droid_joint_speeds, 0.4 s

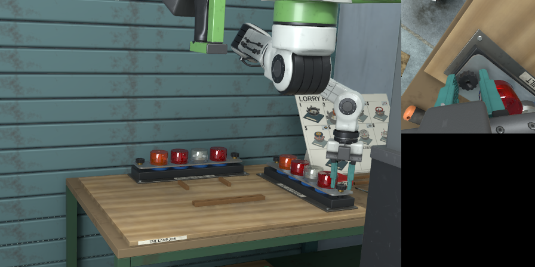R joints 6 99 116 129 -80 -64 86, 466 -259 81, 0 0 -100, 65 76 0, 33. Torso joints 483. Base. Camera -745 737 511, 89 -41 -20, -41 -91 5

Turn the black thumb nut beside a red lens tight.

[-0.08, -0.18, -0.12, -0.01, 0.07, -0.20, -2.03, 0.65, 0.004, 0.000, 0.000, 0.000]
